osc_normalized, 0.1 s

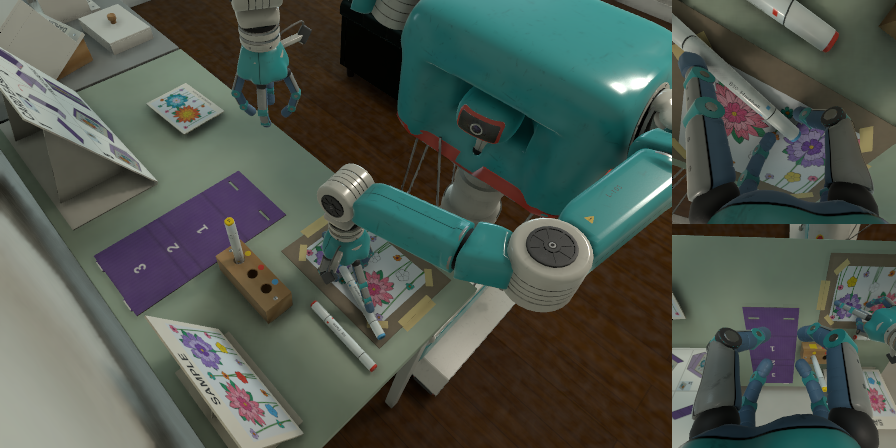R 410 -260 240, 1 0 -100, 71 71 1, 43, tips 0 -28 123, 28 0 123, 0 28 123, -28 0 123. L 441 -23 16, 1 8 -100, 95 -32 -1, 32, tips 0 22 123, 92 0 112, 0 -23 123, -93 0 111. Base. Camera 766 254 740, -43 -41 -80, -72 70 3

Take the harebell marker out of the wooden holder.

[0.000, 0.000, 0.000, 0.000, 0.000, 0.000, 0.32, 0.000, 0.000, 0.000, 0.000, 0.000, 0.000, 0.000, 0.000, 0.000, 0.000, 0.000, 0.000, 0.000, 0.000, 0.000, 0.000, 0.000, 0.000, 0.55, 0.000, -0.012, 0.000, 0.000, 0.000, 0.000, 0.000, 0.018, 0.000, 0.000, 0.000, 0.000, 0.000, 0.000, 0.000]
